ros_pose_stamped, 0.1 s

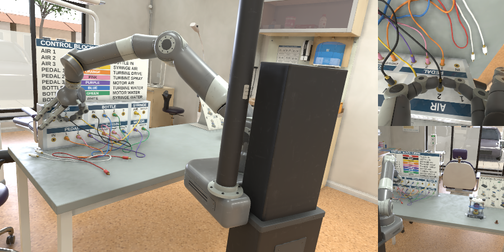R 680 489 979, 40 7 -91, -31 95 -6, 5, tips 0 -16 158, 30 121 160, 0 12 161, -30 119 161. Base. Camera -573 540 1283, 86 -44 -24, -43 -90 10
pose: {position: {x: 0.6797, y: 0.4890, z: 0.9791}, orientation: {x: -0.162, y: 0.964, z: 0.002, w: 0.210}}
gripper: {position: 0.0049}
thumb: {thumb_x: 0.0000, thumb_y: -0.0161, thumb_z: 0.1578}
index: {index_x: 0.0303, index_y: 0.1211, index_z: 0.1603}
middle: {middle_x: 0.0000, middle_y: 0.0121, middle_z: 0.1605}
ring: {ring_x: -0.0303, ring_y: 0.1193, ring_z: 0.1613}
base: {forward: 0.0000, left: 0.0000, turn_left: 0.000}

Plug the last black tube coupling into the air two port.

pose: {position: {x: 0.6901, y: 0.4902, z: 0.9801}, orientation: {x: -0.162, y: 0.964, z: 0.003, w: 0.212}}
gripper: {position: 0.0000}
thumb: {thumb_x: 0.0000, thumb_y: -0.0012, thumb_z: 0.1483}
index: {index_x: 0.0303, index_y: 0.1212, index_z: 0.1604}
middle: {middle_x: 0.0000, middle_y: -0.0123, middle_z: 0.1430}
ring: {ring_x: -0.0303, ring_y: 0.1191, ring_z: 0.1624}
base: {forward: 0.0001, left: 0.0000, turn_left: 0.000}
